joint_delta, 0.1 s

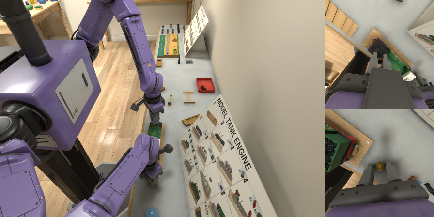R joints 86 53 72 123 -79 -88 -130, 386 -165 17, 0 0 -100, 75 -67 0, 36. L joints 146 -2 31 121 -21 -37 96, 382 72 98, 0 0 -100, 54 -84 0, 16. Torso joints 736. Base. Camera 479 -485 701, -8 72 -69, 100 7 -3

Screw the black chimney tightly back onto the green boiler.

L450577541500364442249484 B500500500
